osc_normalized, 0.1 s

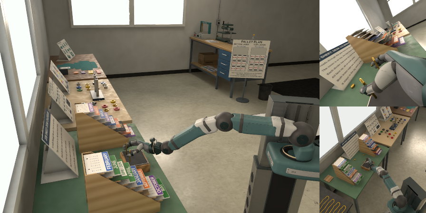R -33 -855 927, 47 -83 -31, -87 -50 0, 73, tips 15 2 124, 22 91 125, 5 90 125. Base. Camera 1230 -479 1750, -91 -14 -38, -16 99 2

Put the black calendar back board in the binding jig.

[0.006, -0.004, -0.014, 0.008, 0.013, 0.005, -0.22, 0.000, 0.000, 0.000, 0.000, 0.000, 0.000, 0.000, 0.000, 0.000, 0.000, 0.000, 0.000]
